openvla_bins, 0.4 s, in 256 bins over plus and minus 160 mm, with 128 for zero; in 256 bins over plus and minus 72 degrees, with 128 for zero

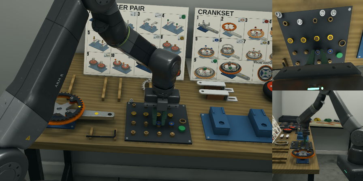R 77 103 1107, -6 82 57, 100 5 2, 18. Base. Camera 737, 5 -82 -57

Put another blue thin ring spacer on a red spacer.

128 123 125 128 128 128 28 128 128 128
